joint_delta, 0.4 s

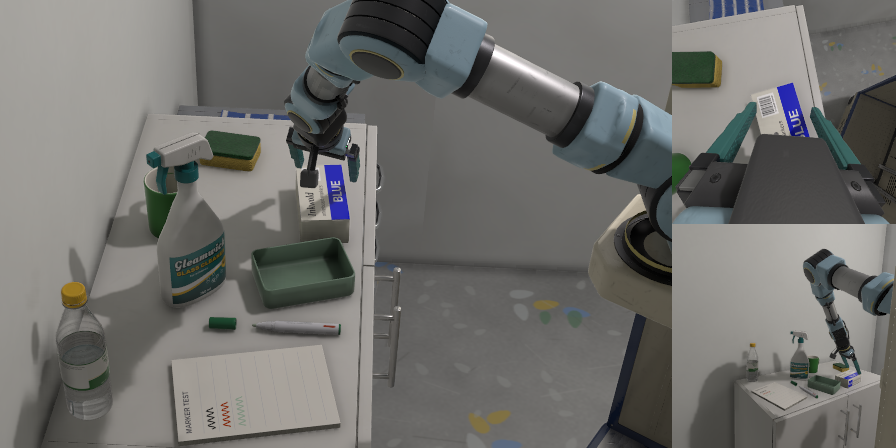R joints 55 60 -43 105 17 15 69, 81 -712 78, -49 -25 -84, -34 94 -8, 80. Torso joints 733. Camera 1284 134 1109, -65 -45 -61, -58 81 3

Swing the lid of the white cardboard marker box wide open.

R520532518480509482501500
